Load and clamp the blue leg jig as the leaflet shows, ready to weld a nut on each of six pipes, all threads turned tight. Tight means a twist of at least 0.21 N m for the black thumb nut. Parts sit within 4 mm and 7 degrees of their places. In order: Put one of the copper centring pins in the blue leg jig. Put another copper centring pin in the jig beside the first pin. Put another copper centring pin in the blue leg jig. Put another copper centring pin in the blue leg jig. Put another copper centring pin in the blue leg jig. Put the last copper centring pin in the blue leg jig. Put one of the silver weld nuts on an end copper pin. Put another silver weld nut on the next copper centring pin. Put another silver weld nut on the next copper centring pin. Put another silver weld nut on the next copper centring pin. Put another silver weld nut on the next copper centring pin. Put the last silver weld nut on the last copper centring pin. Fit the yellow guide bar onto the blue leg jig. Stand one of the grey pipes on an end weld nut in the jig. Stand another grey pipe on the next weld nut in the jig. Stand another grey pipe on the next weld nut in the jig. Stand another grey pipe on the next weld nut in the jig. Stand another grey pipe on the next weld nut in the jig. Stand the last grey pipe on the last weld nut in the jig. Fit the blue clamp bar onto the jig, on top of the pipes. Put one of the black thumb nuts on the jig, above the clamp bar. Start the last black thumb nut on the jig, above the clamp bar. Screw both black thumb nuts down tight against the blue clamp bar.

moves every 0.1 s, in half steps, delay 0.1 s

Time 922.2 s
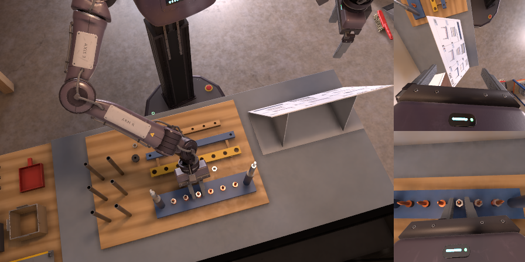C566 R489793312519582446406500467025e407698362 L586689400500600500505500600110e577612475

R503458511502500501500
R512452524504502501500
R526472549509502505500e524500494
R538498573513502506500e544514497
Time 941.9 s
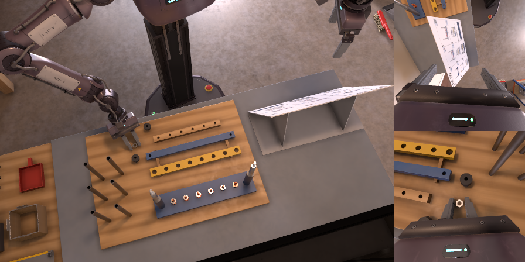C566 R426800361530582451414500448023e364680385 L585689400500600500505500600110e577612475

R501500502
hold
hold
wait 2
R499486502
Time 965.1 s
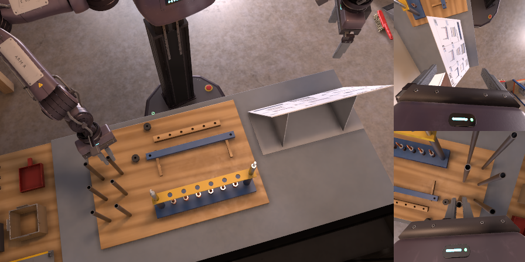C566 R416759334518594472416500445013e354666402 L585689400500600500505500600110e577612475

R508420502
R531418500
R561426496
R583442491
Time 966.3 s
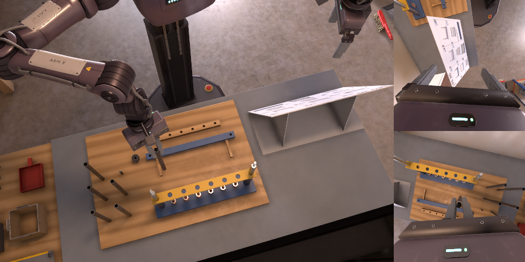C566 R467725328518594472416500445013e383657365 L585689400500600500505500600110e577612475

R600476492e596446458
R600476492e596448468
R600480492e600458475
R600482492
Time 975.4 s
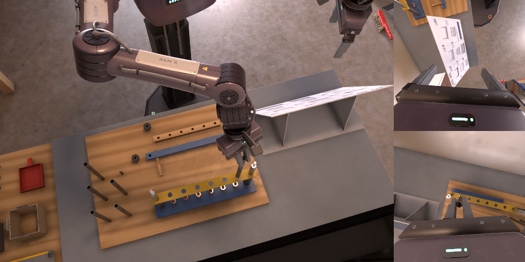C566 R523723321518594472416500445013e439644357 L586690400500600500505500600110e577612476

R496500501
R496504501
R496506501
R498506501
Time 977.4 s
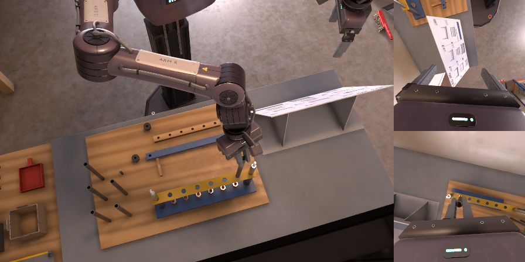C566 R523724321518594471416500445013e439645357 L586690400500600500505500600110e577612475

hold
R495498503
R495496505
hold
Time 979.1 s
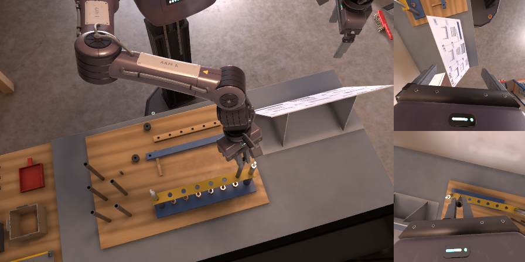C566 R523728321518594472416500445013e439647356 L586690400500600500505500600110e577612476

R498558501
R497564503
R498560501
R498546501
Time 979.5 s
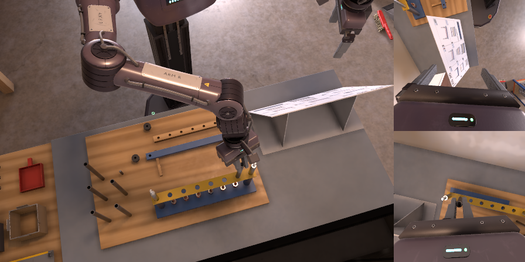C566 R523741321518594472416500445013e440654355 L586690400500600500505500600110e577612476

R497532503
R495526503
R498522501
R498516501
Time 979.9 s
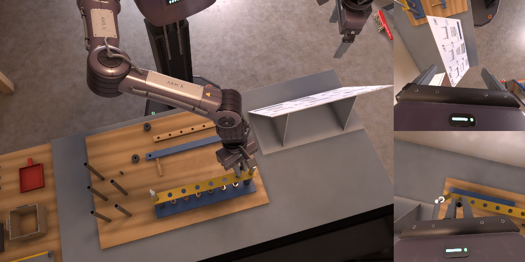C566 R523749321518594471416500445013e441658355 L586689400500600500505500600110e577612476

R496510501
R496506501
R498504501500500500510
R497500503
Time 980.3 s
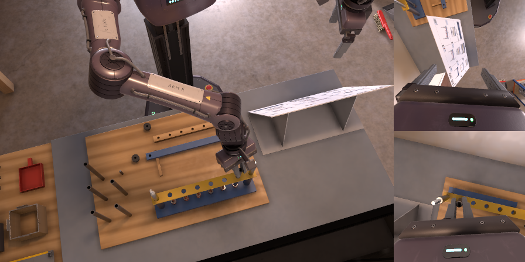C566 R523751321518594472416500445013e442659355 L586690400500600500505500600110e577612476

hold
hold
hold
hold
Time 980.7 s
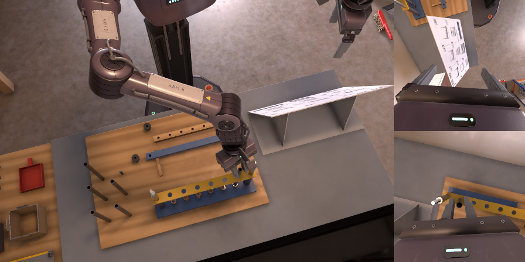C566 R523751321518594471416500445023e441659355 L586690400500600500505500600110e577612476

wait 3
R498486501
R494470500501500498507
R481450501
R464438505
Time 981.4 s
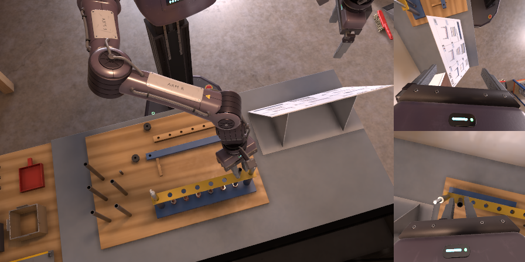C566 R522748321519594472416500445023e440657355 L586690400500600500505500600110e577612476

R436446506e441464496
R409464507
R397482507
R397492507
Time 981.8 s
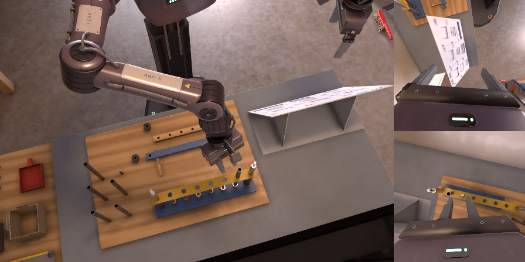C566 R507737322519594471416501445030e420650354 L586690400500600500505500600110e578611476

R397500507
R398508508
R398510508499500502500
R398510508
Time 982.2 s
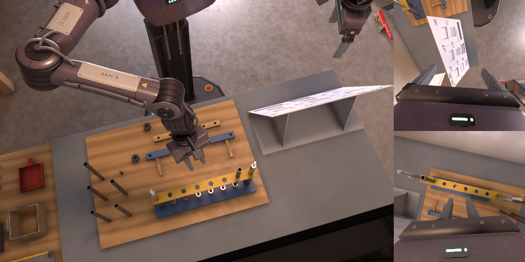C566 R487737323519594472416501445030e403651357 L585689400500600500505500600110e578611475

R398510508e413512539
R398510508e415514545
R398510508e417522552
R398510508e422528558
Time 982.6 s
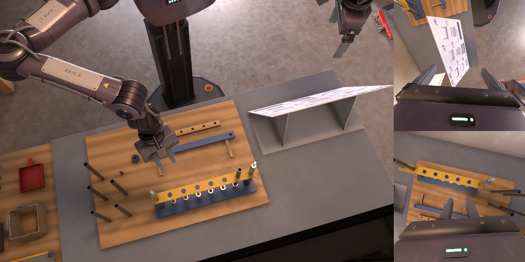C566 R461740325519594471416500445030e378656369 L585689400500600500505500600110e578612475

R400510508e426528565
R400510508
R400510510
R398508510
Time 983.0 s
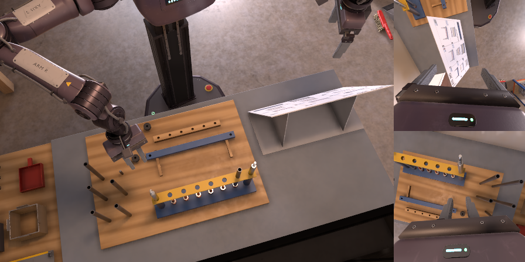C566 R439742326519594471416500445030e362664386 L585689400500600500505500600110e577612475

R398508508500500500500
R400510508
R400510508
R402510509e483528562
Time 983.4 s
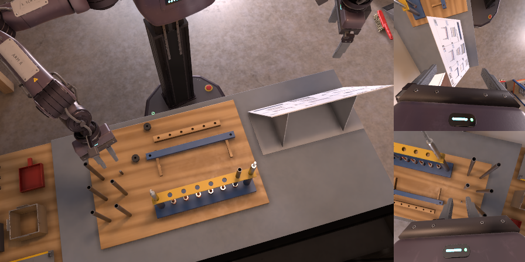C566 R419744328519594471416500445030e354670400 L585689400500600500505500600110e577612475

R413516508
R430524506
R459528506
R489524503
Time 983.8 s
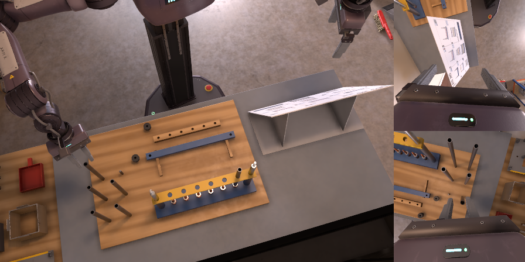C566 R398749329519594472416500445030e351675414 L585689400500600500505500600110e578612475

R501514502
hold
hold
hold
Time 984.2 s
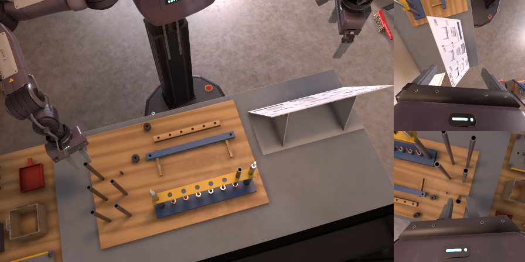C566 R398752329519594472416500445030e351674413 L585689400500600500505500600110e578612475

hold
hold
R503498503
R507496504
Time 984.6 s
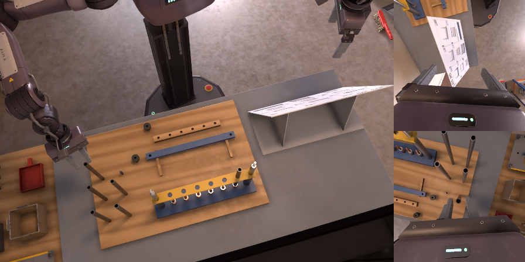C566 R397752329519594471416500445030e351674414 L585689400500600500505500600110e578611475

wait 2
R501498502
hold
R501500502500500500493
R501512502
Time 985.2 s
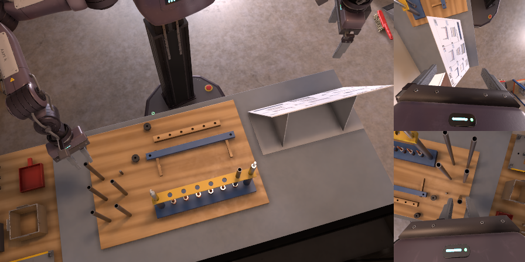C566 R398752329519594471416500445030e351674413 L585689400500600500505500600110e577611475

R501522502
R499530502e503504490
R500532500
R501522502
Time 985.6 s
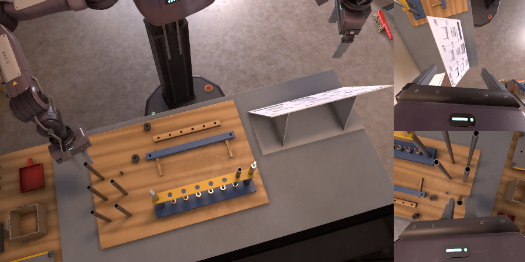C566 R398758329519594472416500445023e351674412 L585689400500600500505500600110e577612475

R501510504
hold
hold
R499498502500500500477
hold
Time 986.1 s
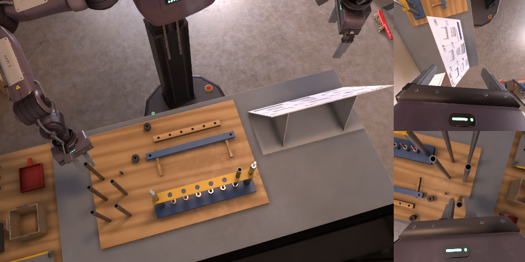C566 R398760329519594472416500445023e351674411 L585689400500600500505500600110e577612475

hold
hold
R501498504
hold
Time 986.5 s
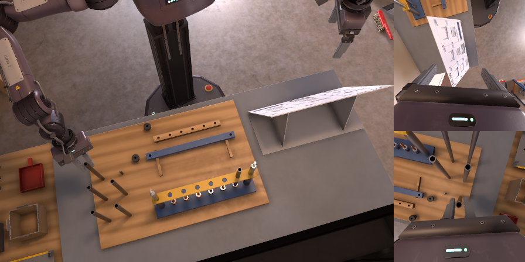C566 R398761329519594472416500445014e351674411 L585689400500600500505500600110e577612475

hold
hold
R501484502
R501466502
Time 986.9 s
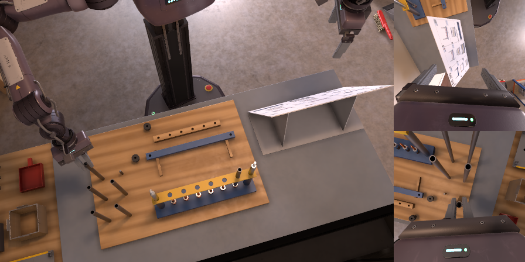C566 R398760329519594472416500445013e351674412 L585689400500600500505500600110e577612475

R503436503
R510414503e499504504
R537416500e506502477
R569430496
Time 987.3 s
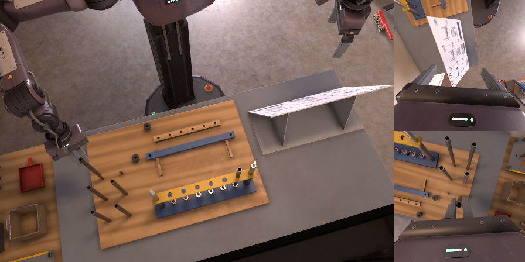C566 R400746329519594471416500445013e351675413 L585689400500600500505500600110e577612475

R593446492
R602458492
R603462493
R603462495
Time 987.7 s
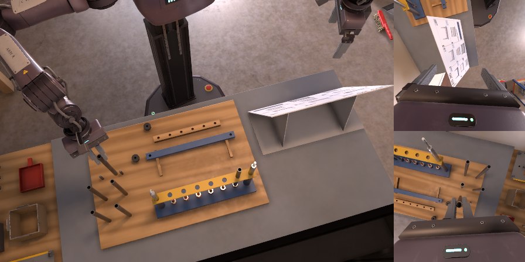C566 R423734326519594472416500445013e356667395 L585690399500600500505500600110e578611475

R602462497
R603464495
R603468495
R605470493
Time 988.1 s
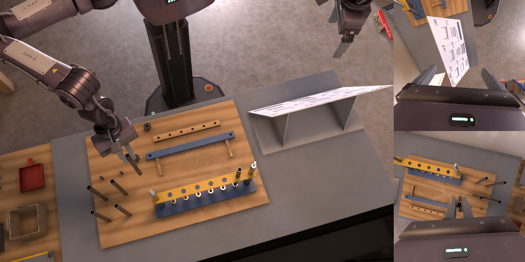C566 R446727324519594472416500445013e368658378 L585689400500600500505500600110e578611475

R605472493e585450432
R605474493
R603478493
R605484495
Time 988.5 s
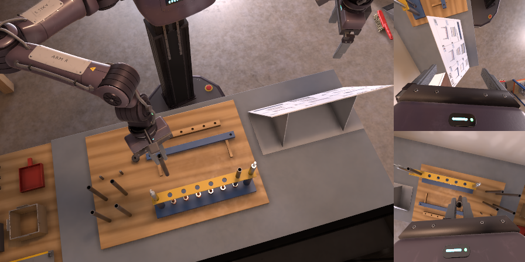C566 R467722322519594472416500445013e382650367 L585689400500600500505500600110e577612475

R605484493
R605484493
R605484493
R603486493
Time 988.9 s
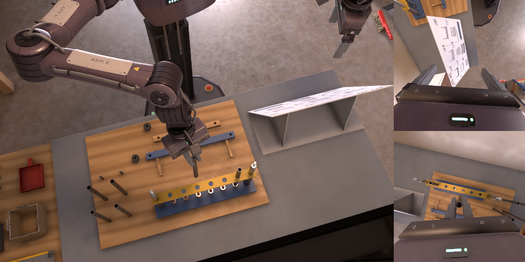C566 R494719320519594472416500445013e410644357 L586689400500600500505500600110e577612475

R595494495e600490492
R578504496
R542514499
R508522500
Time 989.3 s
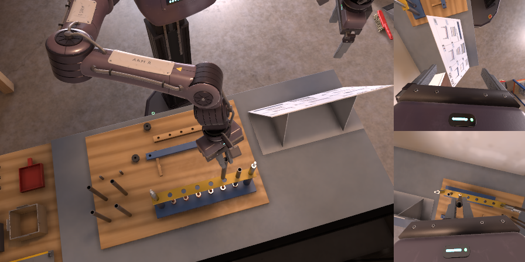C566 R511719319519594472416500445013e426643356 L586690400500600500505500600110e578611476

R494514498
R494504500
hold
hold
